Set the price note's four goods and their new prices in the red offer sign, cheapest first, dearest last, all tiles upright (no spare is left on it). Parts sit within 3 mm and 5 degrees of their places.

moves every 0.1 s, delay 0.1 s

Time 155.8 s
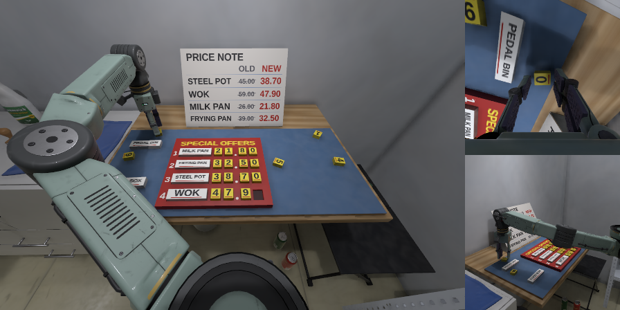C546 R423605387500600500466500594043e429554298 E504546

hold
hold
hold
R500500500500500500460
R500500500500500500460
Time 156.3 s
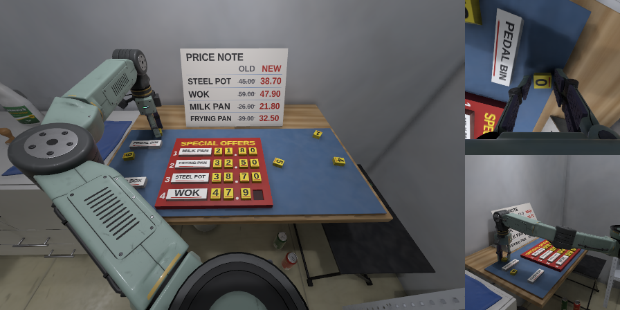C546 R423607388500600500466500594041e428554298 E504546

R500500500500500500460
hold
hold
hold
R500494500
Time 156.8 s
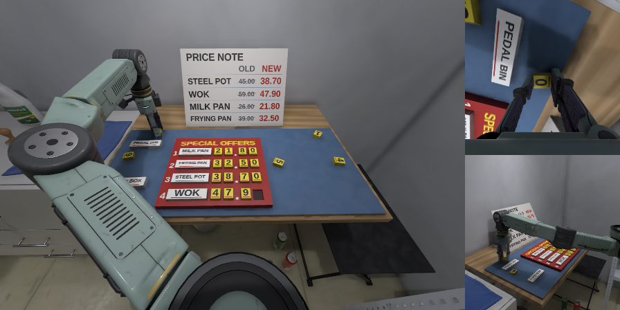C546 R423607388500600500466500594031e428554298 E504546

R500484500
R505475496500508500500
R513472490500521500500
R524474481500534500500
R535480473500541500500
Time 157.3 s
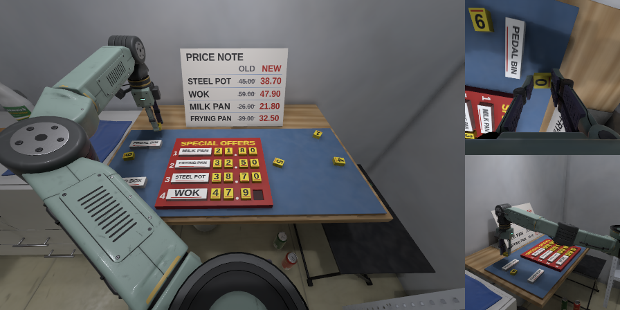C546 R426597385499600500484499599031e429550296 E504546

R543487467499546500500
R545494464499547500500e486500475
R545498464499547499500
R546501464499547499500
R546500465499547499500
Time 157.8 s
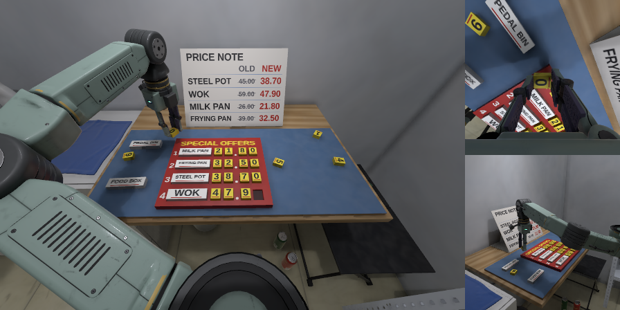C546 R450592366499600501567500574031e421547281 E504546

R546501465499547499500
R546500464498548499500
R547500464498548500500
R546500465499547500500
R547501465499548499500
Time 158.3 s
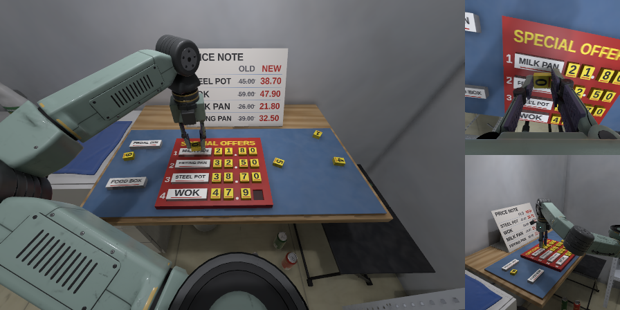C546 R473592347499600501600501499031e418551278 E504546

R545501465499547499500e501503506
R546501465499547499500e504497508
R547500464499547499500e506500514
R547500465499547499500
R546501465499547500500
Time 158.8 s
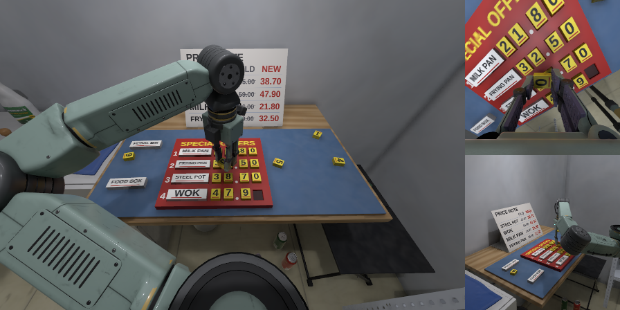C546 R496593329500600501567501426031e420552284 E504546

R547502464499548500500e515496526
R542504468499543500500e517490523
R536506473499537499500e516498524
R526510481499527499500
R513514491499514499500
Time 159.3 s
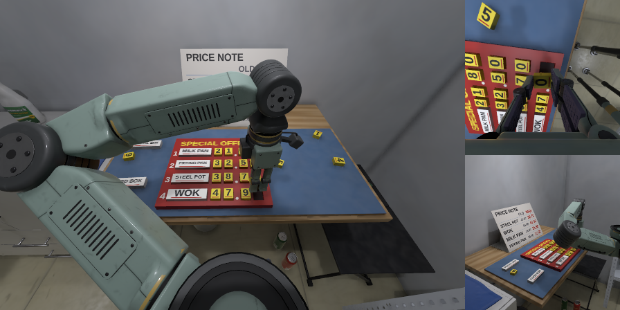C546 R514594315500600500507501400031e427550294 E504546

R504514498
R500510500
R500506500
hold
hold
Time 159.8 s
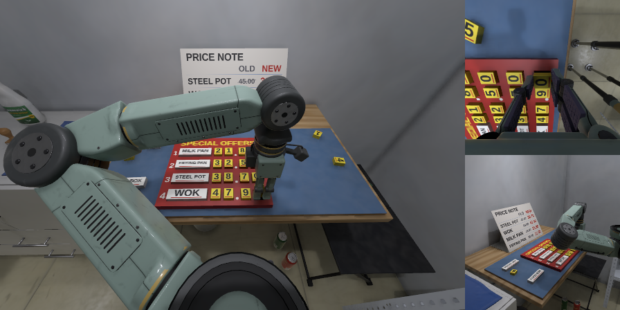C546 R516600313500600500500500400031e428554298 E504546

hold
R499504500
R499508500
R499510500
R500509500
R500507500
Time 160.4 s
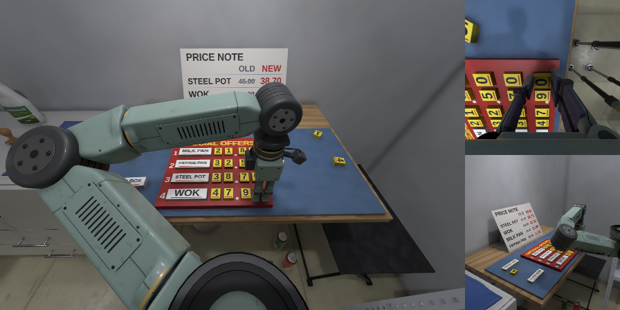C546 R516603313500600500500500400031e428555298 E504546

R500504500
R500502500
hold
hold
R500501500500500500511
hold
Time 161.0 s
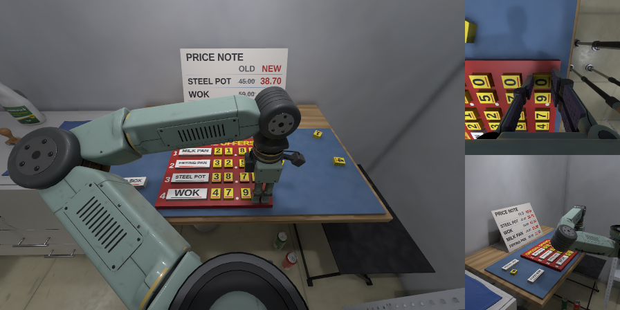C546 R516604313500600500500500400032e428556298 E504546

hold
hold
hold
hold
R500496500
R500489500
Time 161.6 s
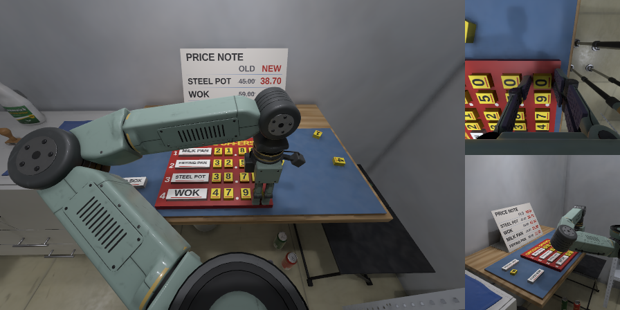C546 R516604313500600500500500400043e428556298 E504546

R500479500
R500471500
R500473500
R500486500
R500497500
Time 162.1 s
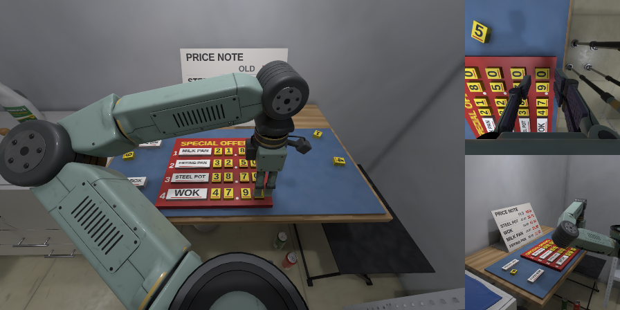C546 R516593313500600500500500400043e429551297 E504546

hold
hold
R498488500500500500540
R493474501500500500540
R479463503500500500540
R464459505500500500540e484486465
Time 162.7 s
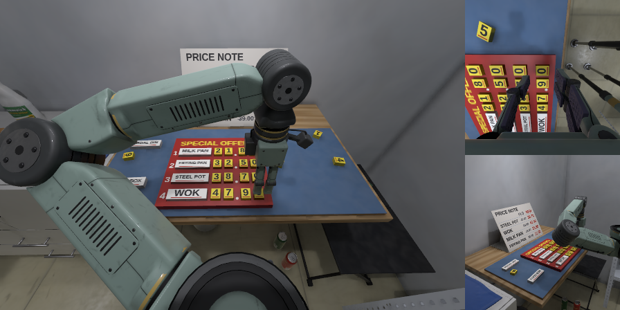C546 R514586314500600500500500400054e428549294 E504546

R450467507500500500540e478488451
R441478508500499501540e476490442
R438491508500500501540e479496441
R436497509500500501536e484494439
R436500509e489497446
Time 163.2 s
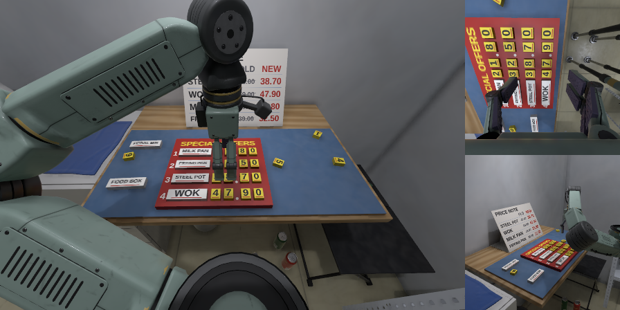C546 R487574318501600500500500400098e417545266 E504546

R435501509e492500453
R436501509e495502462
R437500509e498499467
R438500509e499500474
R442501508e503493478
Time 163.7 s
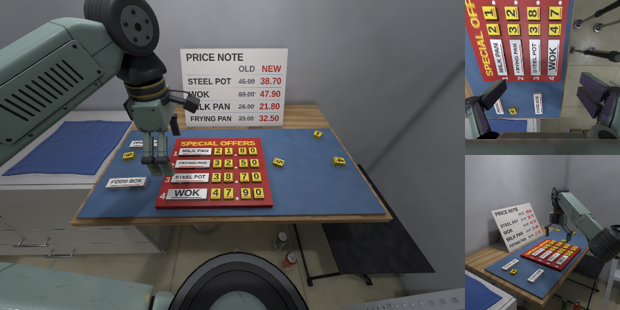C546 R458574322501600500500500400120e414546250 E504546

R455501506e503494485
R467500504e501498492
R483501502
hold
hold
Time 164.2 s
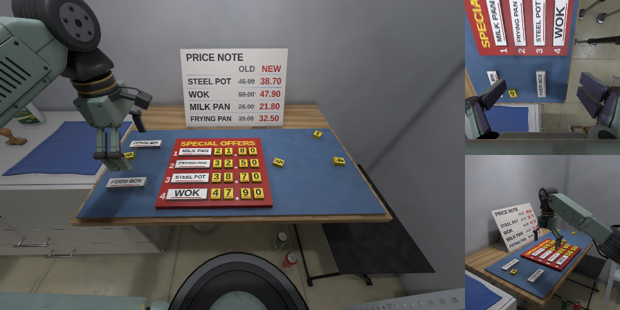C546 R437574325501600500500500400120e414545243 E504546

R500500501
hold
hold
hold
hold
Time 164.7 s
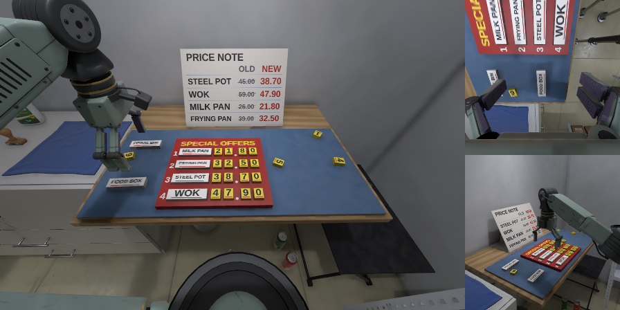C546 R437574325500600500500500400120e414545244 E504546

hold
hold
hold
hold
hold
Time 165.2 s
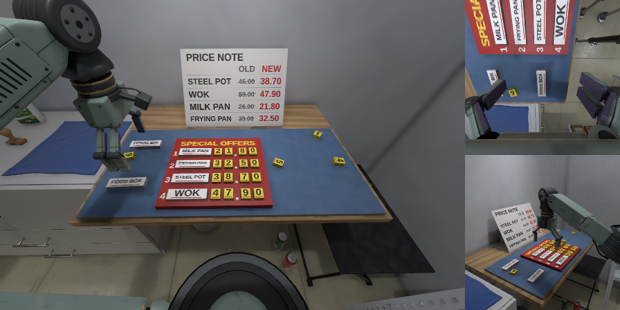C546 R437574325500600500500500400120e414545244 E504546

done
